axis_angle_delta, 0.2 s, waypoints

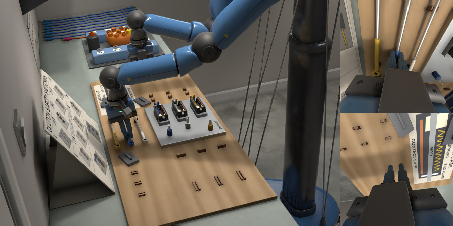R 478 -239 94, 0 0 -100, 100 -4 0, 14. L 611 96 35, -12 0 -99, -99 0 12, 8. Base. Camera 754 1454 890, -19 -84 -50, -96 26 -8

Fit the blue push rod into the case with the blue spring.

right position: 0.0 0.0 0.0
left position: 0.0 0.0 0.1; gripper: 0.0
base: 0.0 0.0 0.0
